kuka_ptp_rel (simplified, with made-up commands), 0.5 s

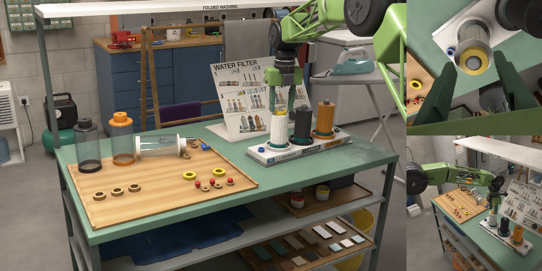R joints 9 46 65 0 69 2, 1026 -152 164, 0 0 -100, -19 -98 0, 52. Torso joints 546. Base. Camera -56 568 592, 86 -35 -38, -38 -92 0

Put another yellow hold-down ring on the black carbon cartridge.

PTP_REL {A1 -5.20, A2 -2.38, A3 4.26, A4 -0.28, A5 -1.90, A6 1.47}
GRIP(55.5)
